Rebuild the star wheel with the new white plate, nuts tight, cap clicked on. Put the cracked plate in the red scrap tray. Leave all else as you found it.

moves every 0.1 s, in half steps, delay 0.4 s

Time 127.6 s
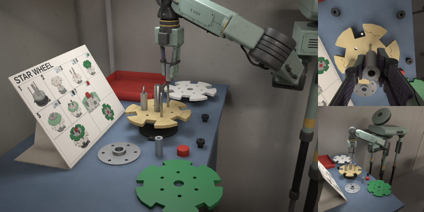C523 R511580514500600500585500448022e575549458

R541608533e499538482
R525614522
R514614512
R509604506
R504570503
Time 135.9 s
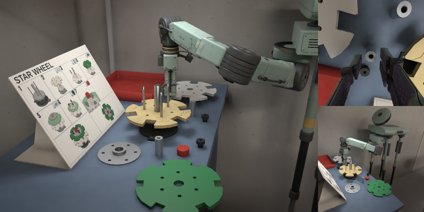C523 R510609543500600500497500400034e556563467

B464507500
B453510499
B445511499
B441512499
B438513500
B439513500
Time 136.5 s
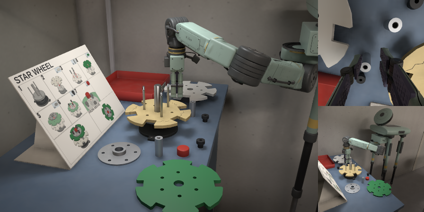C523 R521609538500600500497500400034e569563460

B443512500
B448510499
B458508499
B469506500
B480504500
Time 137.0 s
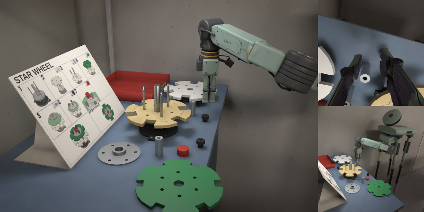C523 R550608522500600500497500400034e599563444

hold
hold
hold
hold
hold
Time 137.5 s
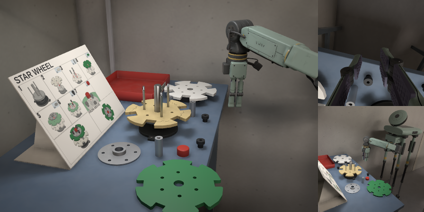C523 R567608514500600500497500400034e612563437

hold
hold
hold
R512508540523480496500
R522516580546460491500
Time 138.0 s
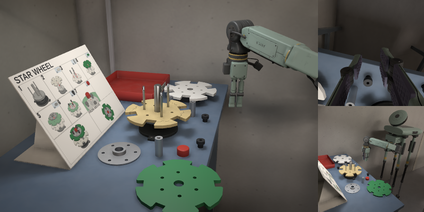C523 R567609514500600500497500400034e612563438

R529510598555450482500
R533496598559446475500
R535482597560446467500
R536470591561448461497
R534454582560448453500e518568476
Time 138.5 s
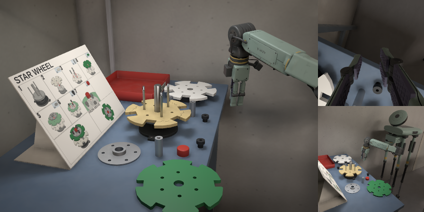C523 R571611528504596527521525406034e612572435

R530442569557452444500
R527432559556456438500
R521424548557460432500
R513416534556464426500
R505410521555468422500
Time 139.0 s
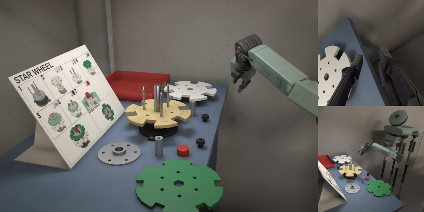C523 R580601551511565575574545450031e614589430

R497408506556472416500
R487408492556478414500
R475410476557482410500
R465418462557488408497
R455430448560492404500
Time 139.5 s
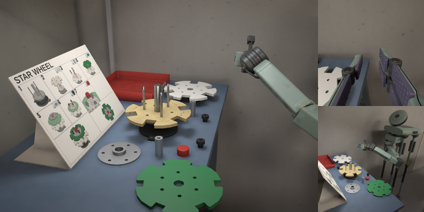C523 R583581559510518598599501490031e619603428

R447442439562496400497
R440460430560502400500
R435476423560508400500
R435496423562512404500
R433512425564514405500
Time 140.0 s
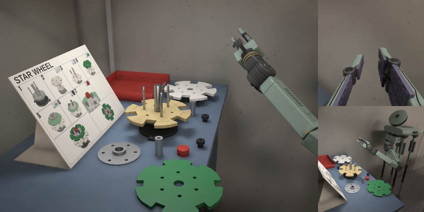C523 R573558549484462591561424479028e629623427

R435530425563518407500
R441544426565520409500
R448558433566518413500
R453570438570518414500
R457580441574520414500
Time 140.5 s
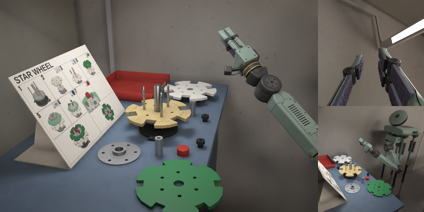C523 R556557530452446569487426434028e637634429

R462582443573518420497
R468586444577516421500
R474592445581512422500
R480590448582506428500
R485590451586502428500e519562596
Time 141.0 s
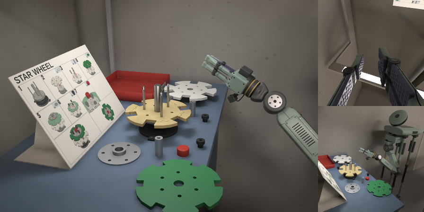C523 R542577511421462548442522421027e650654439

R488582458587496433500e507546586
R490574462583490438500e501532573
R488564472551492461500
R483554481516496488500
R468536495
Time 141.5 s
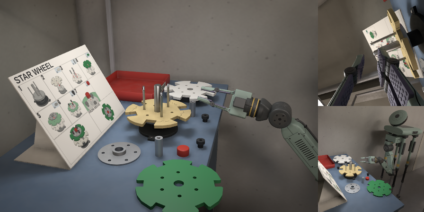C523 R537602497406491533483596478025e657671462

R454518509
R449506516498500500500
R451502515
R460498512e468482473
R472498508500500500476
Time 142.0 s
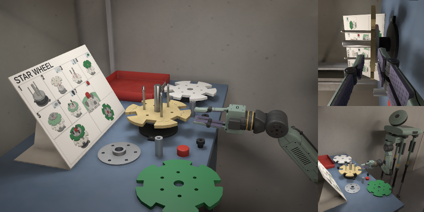C523 R530614494404500529500600501025e657673469

R485498504
hold
R500498500
hold
hold
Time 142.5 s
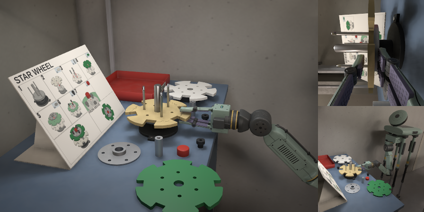C523 R521614497404500529500600500021e650669463

hold
hold
hold
hold
hold
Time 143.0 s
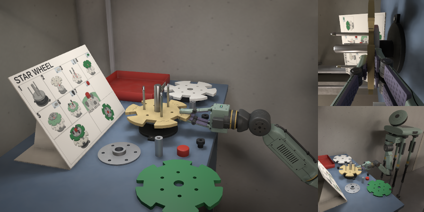C523 R521614497404500529500600500010e649669463

hold
R500498500
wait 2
R500466500501500504500
R500434500501500506500
R502418500
R502418500e457462463
R500418502e455458463
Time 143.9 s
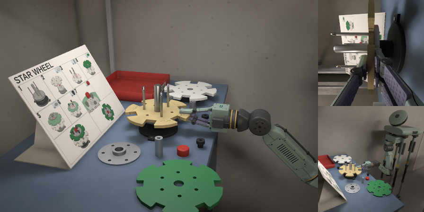C523 R521614497404501529501600500010e649669463

R500420502e455456467
R500424502e458458471
R499434506e463462480
R491452529e460472498
R481470558e455480517
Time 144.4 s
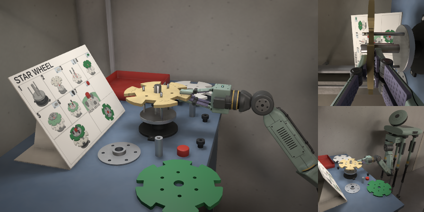C523 R521595497404499529499600500010e638659454

R471484584e448484536
R466492598e446486548
R466498602e447488552
R465500604e449486555
R465502606500500500500e449480557
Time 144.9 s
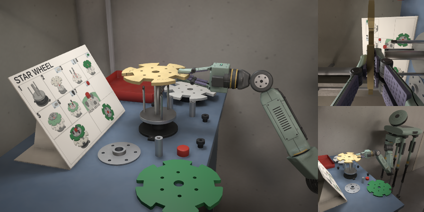C523 R518579506404499529499600500010e622648453

R465504604499500496500e451472557
R465506606497500491500e448464561
R465506606497500491500e450460563
R465508606496502489500e453456566
R466510602496502489500e459454566
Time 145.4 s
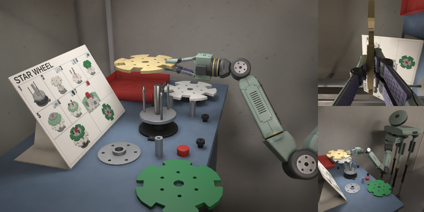C523 R509579531404499529500600500010e609643465

R466510602498500490500e463454571
R465512606496500487500e466450578
R465512604496500489500e473450579
R468514602498500490500e481452580
R465520604496500489500e487450585
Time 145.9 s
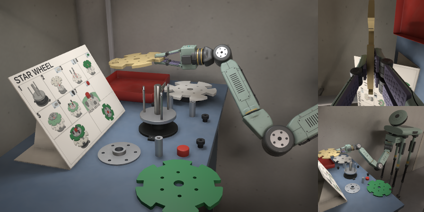C523 R499581559405511529510599497010e596631483

R466526598496502489500e493452584
R473534585498502490500e501462573
R480540564497500491500e507478556
R488542535497500495500e508498530
R496538510498500498500e503510505
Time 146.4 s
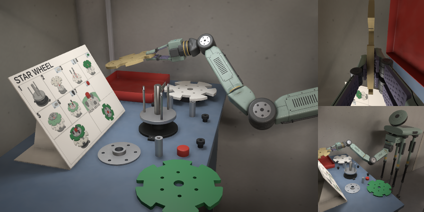C523 R488586591407525527524597493010e588613511

R498522498
hold
hold
R500520498
R500544498
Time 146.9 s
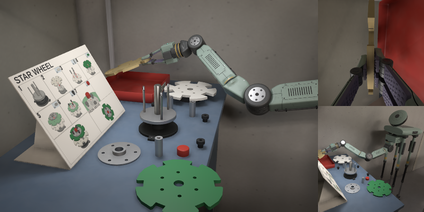C523 R485596602409532527531595491010e590611518

R500558498
R500554500
R500540500
R500528500
R500512498
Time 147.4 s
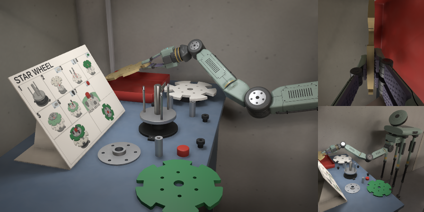C523 R485603602409532527531595491010e591616518

hold
hold
hold
R502498502500500500510
R502496500499500496511
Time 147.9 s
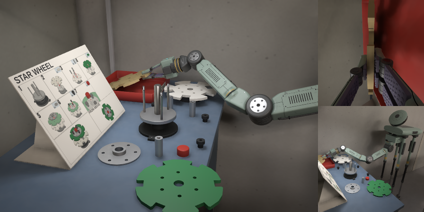C523 R485611602409533527531595491010e592620517

R502496500497500493500e494482499
R502498498498500490513
R507504495493500479500
R515510496491500466511
R519512495488500460500
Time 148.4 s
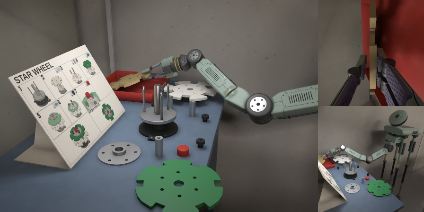C523 R485611602410535527533594490020e592619518

R521514495486500457509
R519518493488500458500
R521522495490500462500
R521522495491500468500
R519516495492500476500
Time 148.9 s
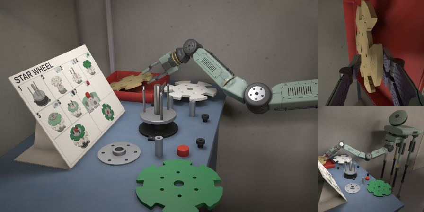C523 R488613601425563522560578482040e590607524

R511508496496500487500
hold
hold
R515480494
R532456489500500502500
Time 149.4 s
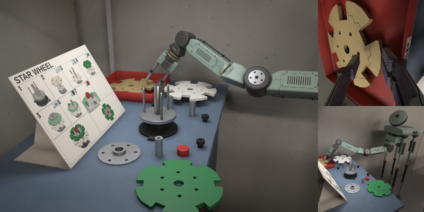C523 R493618600443580517577560477042e591598530

R549446483502500510500e486534449
R558450479505500519496
R573462473506500523500
R584476469508500528500
R593486464509500532497e513592427
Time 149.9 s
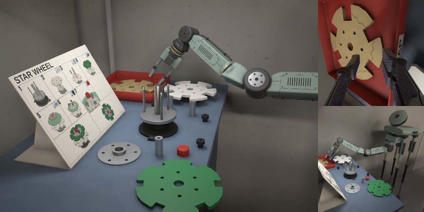C523 R499610598441579518575562478042e589601525

R600496459509500532500e521588428
R604502458509500532497e531588434
R606506456511500534500e540588437
R606508458511498534500e548586441
R604510458511498534500e555582446
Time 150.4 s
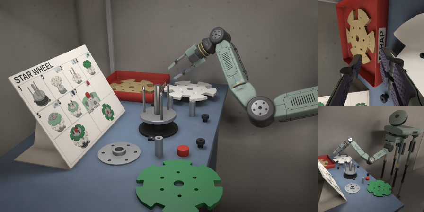C523 R522604588422558524556581483035e591624506

R604514458511500536495e567584446
R604518458509500536500e577584445
R602520457509500534496e590580445
R591522460509500530500e594570444
R567522470508498526500e579548448
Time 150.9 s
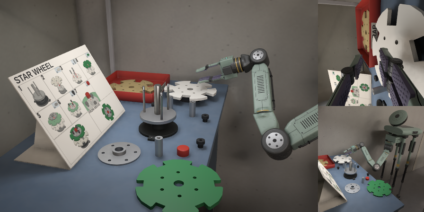C523 R548606578409531528529595491031e602642493

R535522485505498517500
R509520497503500509500
hold
hold
hold
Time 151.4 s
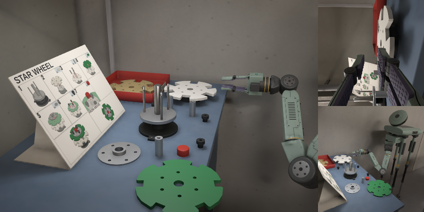C523 R571612568404501529501600499025e626662475

R498528502
R489552504
R466544511e506500487
R443522517e486492502
R438510519e478490513
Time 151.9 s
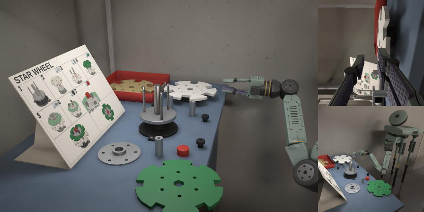C523 R571616568404500529500600500025e629663473

R445502516e478490513
R468498509e485494508
hold
hold
R500498500500500500475
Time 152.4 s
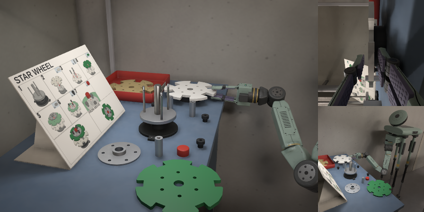C523 R559622571404500529500600500025e628662473

hold
hold
hold
R500500500
hold
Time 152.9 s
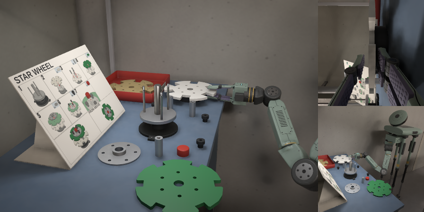C523 R556622572404500529500600500022e626662474

hold
hold
hold
hold
R500474498502500502500
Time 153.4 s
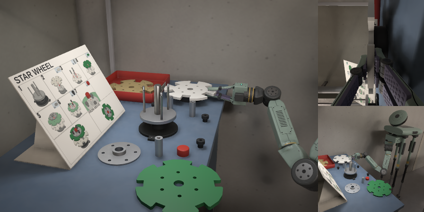C523 R556622572404500529500600500010e626662474

R497446493501500504500e477484504
R491424478e466472495
R482410459501500506500e464466482
R473416441e471466465
R467426428e483466453
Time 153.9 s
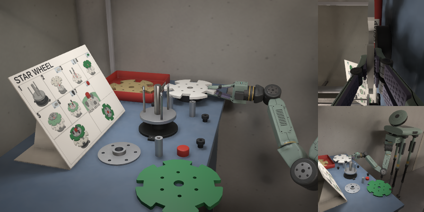C523 R556617572404500529500600500010e623660475

R462436419e497468443
R461444415e506470436
R461452413e514474437
R458456408e520476436
R456460408e524476437
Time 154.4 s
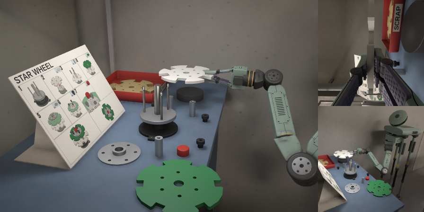C523 R548596555404499529499600500010e616650465

R458464408e528476440
R458468406e533478442
R456470404e535476445
R455474402e536476449
R456482404e538480453
